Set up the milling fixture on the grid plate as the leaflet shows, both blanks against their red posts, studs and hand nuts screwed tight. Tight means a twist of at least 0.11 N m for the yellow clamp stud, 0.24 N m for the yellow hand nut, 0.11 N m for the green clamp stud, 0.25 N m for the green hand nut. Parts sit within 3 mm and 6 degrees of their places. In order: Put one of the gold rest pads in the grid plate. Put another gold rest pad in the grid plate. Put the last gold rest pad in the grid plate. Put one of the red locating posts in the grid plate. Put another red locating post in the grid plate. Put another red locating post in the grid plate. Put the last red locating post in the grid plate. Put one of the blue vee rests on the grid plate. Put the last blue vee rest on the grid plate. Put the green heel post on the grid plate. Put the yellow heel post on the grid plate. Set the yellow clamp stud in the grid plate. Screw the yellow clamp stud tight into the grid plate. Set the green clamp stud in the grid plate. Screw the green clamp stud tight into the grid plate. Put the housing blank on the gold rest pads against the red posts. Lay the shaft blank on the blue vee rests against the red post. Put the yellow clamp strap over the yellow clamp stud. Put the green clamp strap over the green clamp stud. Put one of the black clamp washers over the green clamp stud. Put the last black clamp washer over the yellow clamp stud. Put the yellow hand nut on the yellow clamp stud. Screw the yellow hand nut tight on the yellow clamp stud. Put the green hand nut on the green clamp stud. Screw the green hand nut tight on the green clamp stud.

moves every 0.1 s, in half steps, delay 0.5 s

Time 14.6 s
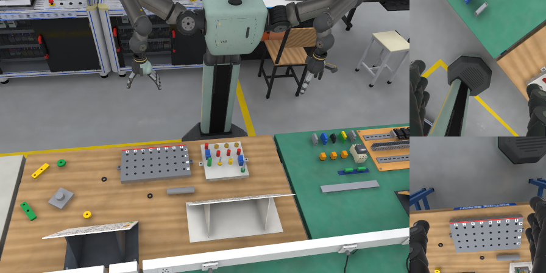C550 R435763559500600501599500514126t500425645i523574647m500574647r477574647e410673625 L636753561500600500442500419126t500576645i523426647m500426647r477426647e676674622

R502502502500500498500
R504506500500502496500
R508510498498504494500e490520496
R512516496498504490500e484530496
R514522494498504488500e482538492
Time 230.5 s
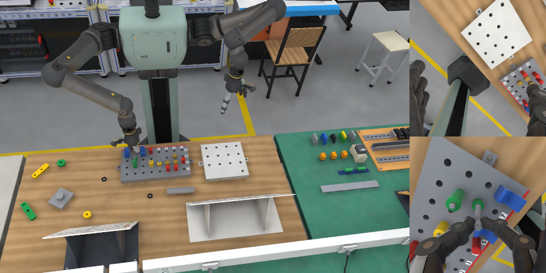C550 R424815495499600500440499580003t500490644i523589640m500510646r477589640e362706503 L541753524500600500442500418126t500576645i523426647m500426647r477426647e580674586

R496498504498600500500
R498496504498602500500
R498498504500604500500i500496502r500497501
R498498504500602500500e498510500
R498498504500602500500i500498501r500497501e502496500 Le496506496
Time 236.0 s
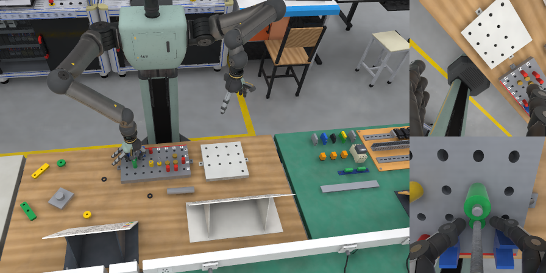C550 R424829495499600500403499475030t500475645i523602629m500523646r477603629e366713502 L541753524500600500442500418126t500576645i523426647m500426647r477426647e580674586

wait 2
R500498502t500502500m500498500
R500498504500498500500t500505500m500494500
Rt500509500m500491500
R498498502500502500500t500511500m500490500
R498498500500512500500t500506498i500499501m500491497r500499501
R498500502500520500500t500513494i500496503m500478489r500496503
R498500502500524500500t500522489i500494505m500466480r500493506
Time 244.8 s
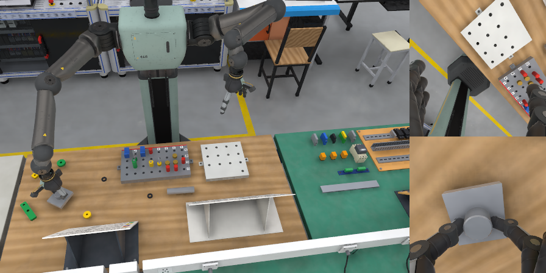C550 R347828442500600501413500549029t500476644i523591638m500522646r477591638e349723509 L540753524500600500442500418126t500576645i523426647m500426647r477426647e580674586

R500488504500538500500i500497501r500497501
R500486504500536500500
R500486504500538500500i500497501r500498500
R500488504500536500500
R500490504500520500500
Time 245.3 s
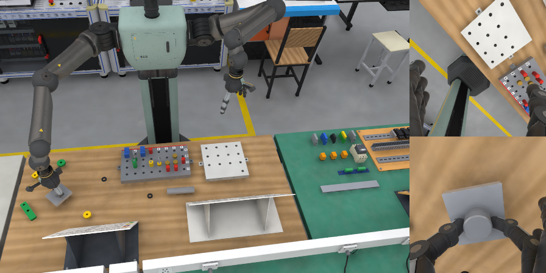C550 R347822441500600500428500569029t500476644i523582643m500522646r477581644e346720510 L540753524500600500442500418126t500576645i523426647m500426647r477426647e580674586

R500494504500506500500
hold
hold
hold
B500506502
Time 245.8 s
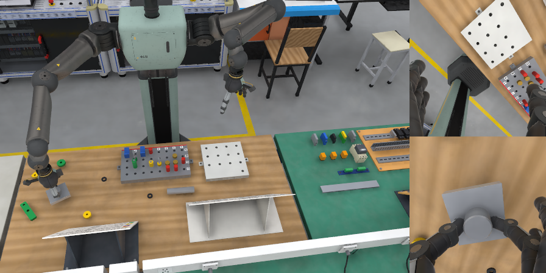C550 R346820442500600501455499589029t500476644i523578645m500522646r477577645e346721510 L540753524500600500442500418126t500576645i523426647m500426647r477426647e580674586

B499517506
R506492504 B498528509
B497539513
B497549517
B496556519
B496560520
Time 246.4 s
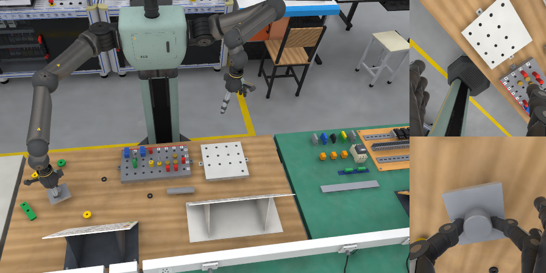C550 R348821441501600501455500589029t500476644i523578645m500522646r477577645e347721510 L541753525500600500443501418126t500576645i523426647m500426647r477426647e581674586

B496564521
B495564522
B495563522
B496560521
B496555519
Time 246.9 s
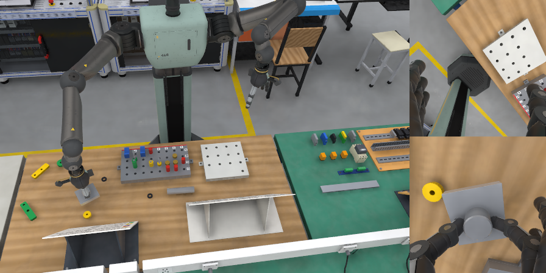C550 R384820442500600501450499587029t500476644i523578645m500522646r477577645e374720510 L572754536500600500448500415126t500576645i523426647m500426647r477426647e604674599

B496548516
B498538513
B499527509
B499515505
hold
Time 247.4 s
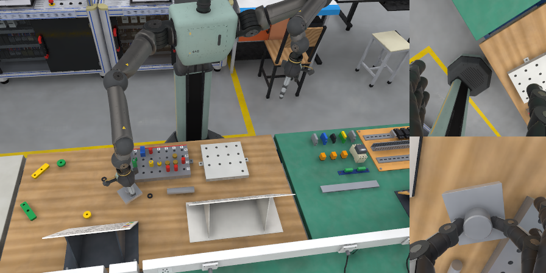C550 R431820446500600501443499582029t500476644i523578645m500522646r477577645e416721513 L611753555500600500455500411126t500576645i523426647m500426647r477426647e638674620

hold
hold
hold
hold
R506468510
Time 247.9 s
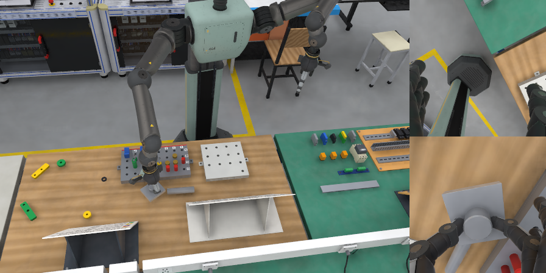C550 R453820449499600500440499580029t500476644i523578645m500522646r477577645e439721516 L629754565499600500458500409126t500576645i523426647m500426647r477426647e656674632

R506446518500502500500
R515444542500514500500
R525458569500526500500
R532468583500530500500e439474529
R536472589500532500500e449474529
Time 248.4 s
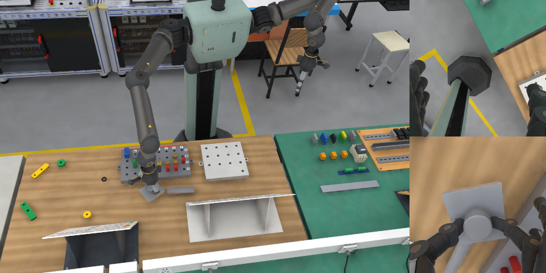C550 R452820449500600501440499580029t500476644i523578645m500522646r477577645e438721516 L628753564500600500458500409126t500576645i523426647m500426647r477426647e655674632

R540478591500532500500e461486525
R538484589500530500500e470486521
R538490589500530498500e476488518
R536494589502532498500e482498514
R534502585502530498500
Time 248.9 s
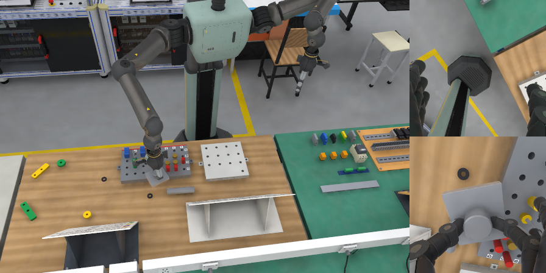C550 R458809464499600500456500590029t500476644i523578645m500522646r477577645e424713522 L627753564500600500458500409126t500576645i523426647m500426647r477426647e656674632

R530514573502526498500
R519530546502514500500
R508536518500504500500
R500524504
hold
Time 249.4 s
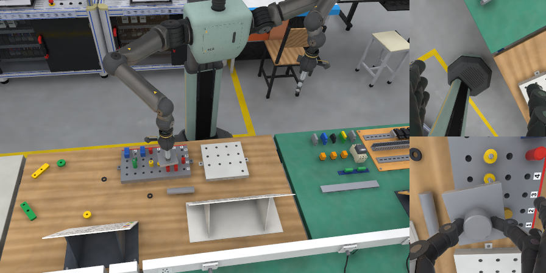C550 R468806488499600499485500599029t500476644i523578645m500522646r477577645e415710529 L628753564500600500458500409126t500576645i523426647m500426647r477426647e655674632

R500496502
hold
hold
R500500502
R498506502502502500500
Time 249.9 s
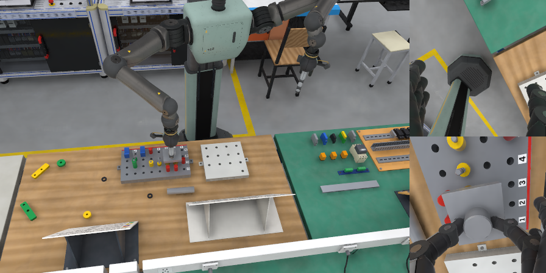C550 R471814496500600500494500600029t500476644i523578645m500522646r477577645e414714530 L628753564500600500458500409126t500576645i523426647m500426647r477426647e655674632

R496508502
R498508500
R498506502
R498506502502502500500
R498508502
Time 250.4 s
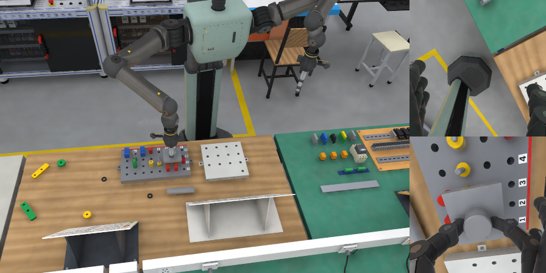C550 R471814496500600500494500600029t500476644i523578645m500522646r477577645e414714529 L628753564500600500458500409126t500576645i523426647m500426647r477426647e655674632

R500508502
R498508502500500498500
R498506502
R498506502
R500506502
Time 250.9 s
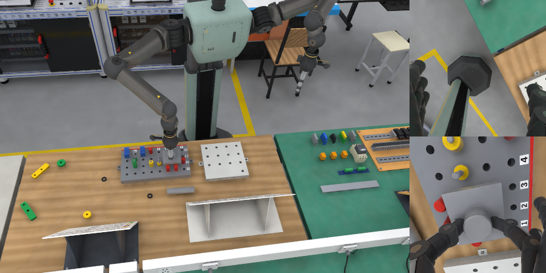C550 R471817496500600502495498600029t500476644i523578645m500522646r477577645e415715529 L628753564500600500458500409126t500576645i523426647m500426647r477426647e655674632

R504504500
R506500498
R506496498
R504496500
hold
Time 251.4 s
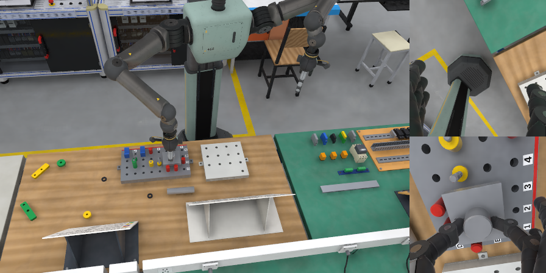C550 R471820496501600502495498600029t500476644i523578645m500522646r477577645e415716529 L628753564500600500458500409126t500576645i523426647m500426647r477426647e655674632

hold
hold
R500498502t500513496m500479493
Rt500499500m500499500
Rm500501500
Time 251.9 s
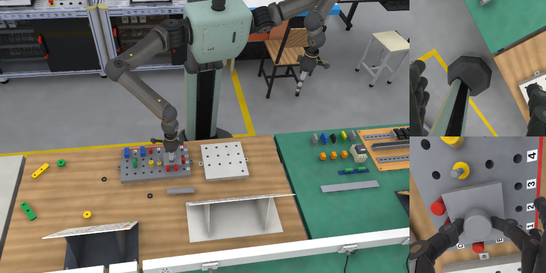C550 R472821495501600502495498600029t500476644i523578645m500522646r477577645e416717528 L628753564500600500458500409126t500576645i523426647m500426647r477426647e655674632

hold
Rt500500499
Rt500499500i500502499m500501500r500502499
Rt500495500i500505498m500505500r500505498
Rt500493500i500514492m500506499r500514493
Rt500495501i500516490m500504500r500517491
Rt500498501i500516490r500513491
Ri500512492r500511492
Ri500507494r500504496
Ri500503497r500507494
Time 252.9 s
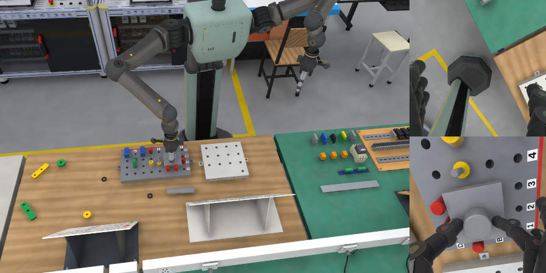C550 R472821495501600502495498600038t500471644i523581643m500527647r477581643e416717528 L628753564500600500458500409126t500576645i523426647m500426647r477426647e655674632

Ri500502498
R500488502i500502498
R500470500
R500456500
R498454502e500474502
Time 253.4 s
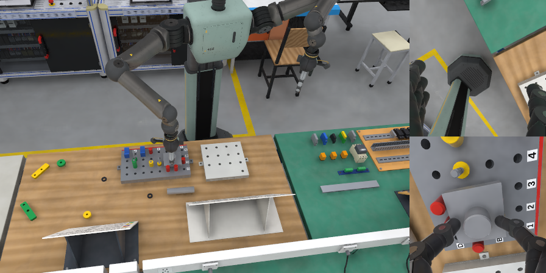C550 R472821495501600502495498600045t500468645i523600631m500530647r477598633e416717528 L628753564500600500458500409126t500576645i523426647m500426647r477426647e655674632

R500466504500496500500t500498500i500503498m500502500e504480500
R500486504498484502500
R498502502498482502500i500504496
R500510500498490500500i500503497
R500514502
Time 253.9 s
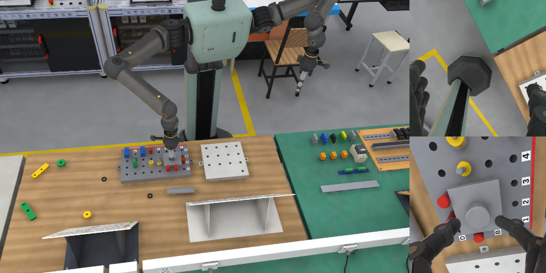C550 R472815495501600502495498600044t500468645i523598633m500530647r477603629e415715529 L628753564500600500458500409126t500576645i523426647m500426647r477426647e655674632

hold
hold
hold
Rt500498500i500499501m500502500r500498501
Rt500487503i500492506m500512502r500492506
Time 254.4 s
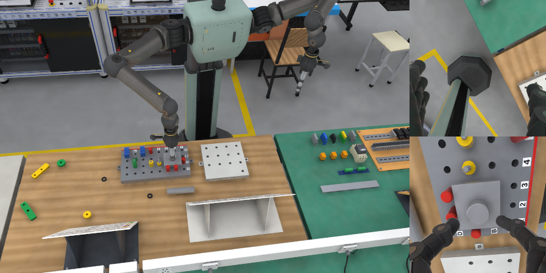C550 R472813495500600501486499599048t500467645i523602630m500532647r477603629e415713529 L628753564500600500458500409126t500576645i523426647m500426647r477426647e655674632

R498500502t500476504i500482513m500527503r500483512
Rt500467501i500476515m500531501r500477514
Rt500470498i500479512m500529498r500479512
R500498502i500487506m500518496
Rt500488497m500510498
Rt500492498m500504499
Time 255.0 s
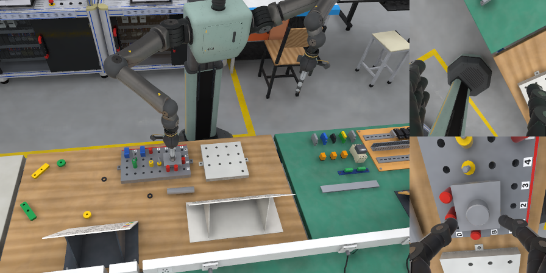C550 R472814495500600501486499599061t500460647i523598633m500539648r477598633e415713529 L628753564500600500458500409126t500576645i523426647m500426647r477426647e655674632

Rt500496498r500499500
R502496492t500502499i500496500m500496500r500496500
R504494476t500503501i500498501m500498501r500498501
R505494464t500509503i500495502m500495502r500495502
R505494460t500501499i500498499m500499499r500498499
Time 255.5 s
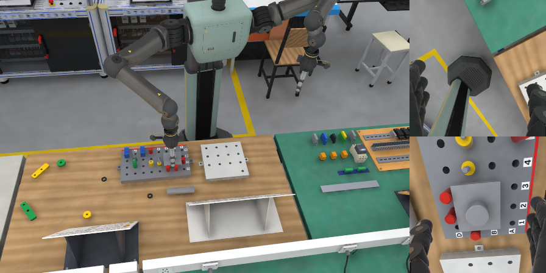C550 R472814495500600501486499599126t500427646i523574646m500574647r477575647e415713529 L628753564500600500458500409126t500576645i523426647m500426647r477426647e655674632

R505492460t500503498i500494499m500495499r500495499
R505492462t500504498i500493499m500494499r500494499
R505492460t500508499i500491500m500491500r500492500
R505494460t500509500i500490500m500490500r500490500
R505496460t500508500i500490500m500490500r500490500
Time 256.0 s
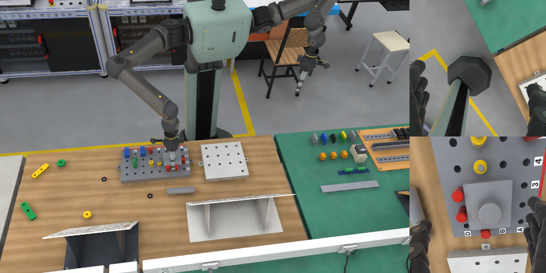C550 R473813489500600501486499599123t500430647i523570648m500571648r477570648e417713527 L628753564500600500458500409126t500576645i523426647m500426647r477426647e655674632

R505498462t500507500i500496500m500490500r500490500
R505498460t500506500i500495500m500489500r500490500
R505500460t500507500i500495500m500491500r500491500
R505502462t500507499i500492500m500491499r500491499
R505502462t500508499i500491500m500496499r500496499
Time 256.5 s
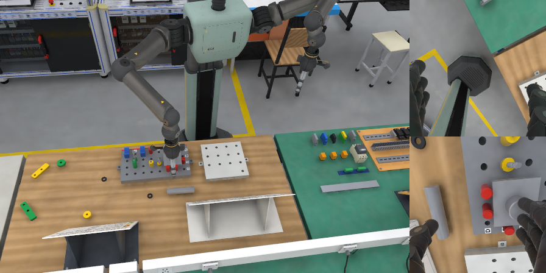C550 R474812477500600501486499599102t500439646i523557647m500559647r477558647e424712523 L628753564500600500458500409126t500576645i523426647m500426647r477426647e655674632

R505502460t500509500i500490500m500495500r500495500
R505504460t500509500i500489500m500495500r500495500
R505508464t500509500i500488500m500492500r500492500
R503514472t500508500i500495500m500495500r500495500
R502526482t500509500i500495500m500495500r500495500
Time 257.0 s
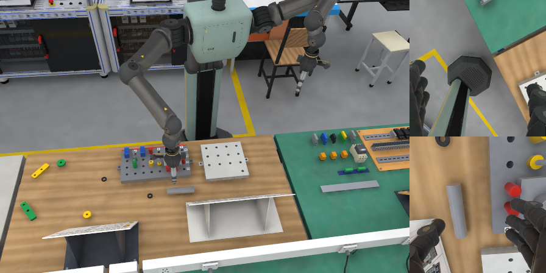C550 R476812466500600501486499599078t500448645i523548647m500544647r477544647e432713519 L628753564500600500458500409126t500576645i523426647m500426647r477426647e655674632

R500536490t500504500m500495500r500495500
R500534498t500505500
Rt500504499i500497500m500498500r500498500
R498502502t500511498i500494499m500496499r500496499
Rt500502500i500500499m500499500r500499500
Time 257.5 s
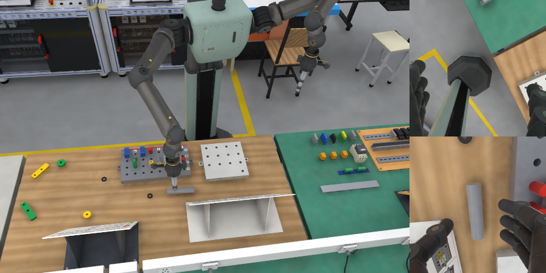C550 R477815456500600501486499599060t500459645i523535647m500537646r477537646e442715515 L628753564500600500458500409126t500576645i523426647m500426647r477426647e655674632

Ri500501500
hold
hold
R498498502i500501500
hold
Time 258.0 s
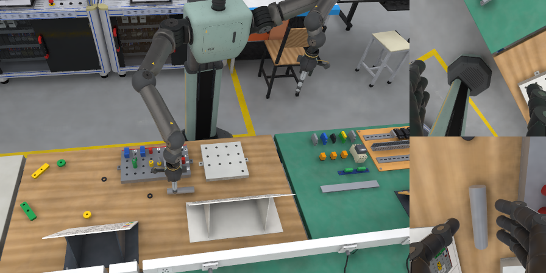C550 R477821455500600501486499599045t500468644i523529646m500531646r477531646e445719514 L628753564500600500458500409126t500576645i523426647m500426647r477426647e656674632

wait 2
R514514506500502500500
R528530509e532514491
R532536509500502500500
R526536505
R516536506
R504530504t500502500i500498500m500499500r500498500
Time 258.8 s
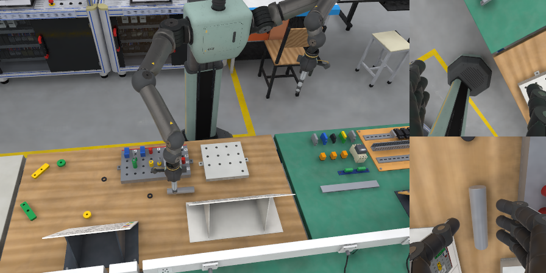C550 R477821455500600500486500599048t500467645i523532646m500532646r477532646e445719514 L628753565500600500458500409126t500576645i523426647m500426647r477426647e655674632

R500528504t500506500i500495500m500495500r500495500
R498526502t500509500i500492500m500492500r500492500
R498516502t500511500i500490500m500489500r500490500
Rt500512500i500489500m500489500r500489500
Rt500503499i500499500m500499500r500499500
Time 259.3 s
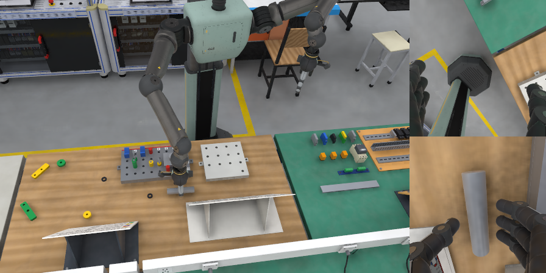C550 R484831456500600501488499599047t500467645i523532646m500532646r477532646e452724513 L628753564500600500458500409126t500576645i523426647m500426647r477426647e656674632

Rt500511496i500495498m500496498r500495498
Rt500520491i500491496m500491496r500490496
Rt500525489i500487496m500487496r500487496
R500494504
R500480504m500487496r500487496
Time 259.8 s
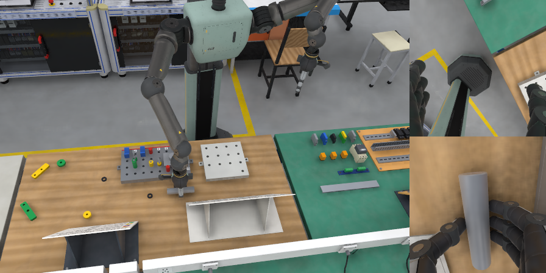C550 R484836456500600501487499599026t500477645i523521647m500521647r477521647e454728513 L628753565500600500458500409126t500576645i523426647m500426647r477426647e656674632

R500464502500502500500
R500446500498508500500i500487496
R500436504500516500500
R500434502500526500500
R500440504500534500500
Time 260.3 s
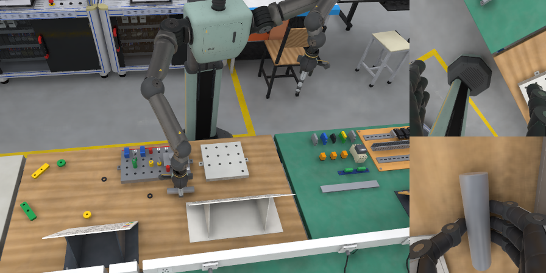C550 R484836456500600501487499599023t500480644i523520646m500521646r477521646e453728513 L628753564500600500458500409126t500576645i523426647m500426647r477426647e656674632

R500444502500538500500
R500444502500536500500
R498442502500536500500e498472502
R498444504500536500500e500464500
R500446504500534500500e502470500
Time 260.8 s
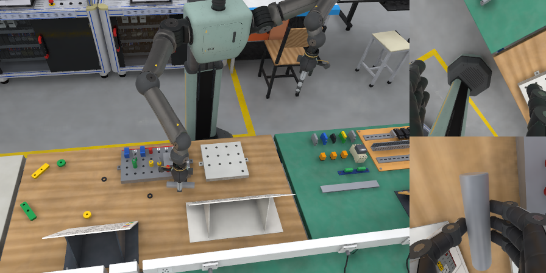C550 R484822456500600500503500600023t500480644i523520646m500520646r477521646e449721513 L628753564500600500458500409126t500576645i523426647m500426647r477426647e656674632

R500454504502530500500e504478500 Le498498494
R502468502500518498500e506484500
Re508494498
R498494504500500500500 Le500498494
Re508498498
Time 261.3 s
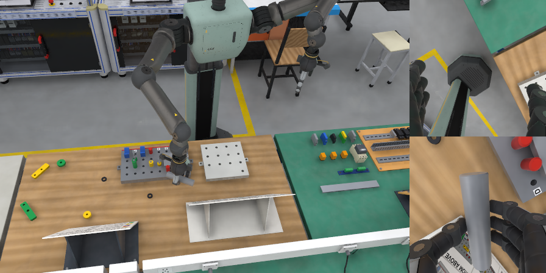C550 R484808456500600500540500592023t500480644i523520646m500520646r477521646e445713514 L628754564500600500458500409126t500576645i523426647m500426647r477426647e656674632

Le498504496
hold
hold
hold
hold
